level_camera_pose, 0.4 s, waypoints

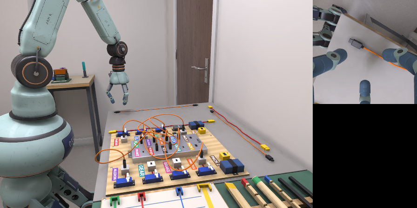R -192 302 993, -3 100 -1, 99 3 14, 58, tips 0 -37 147, 32 18 146, -32 19 147. Base. Camera 367, -1 31 95, 100 4 0
R452575498497600499599503514058t500500500i500500500m500500500 B500500500

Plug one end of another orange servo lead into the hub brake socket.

R451578499497600500599503515059 B499500500
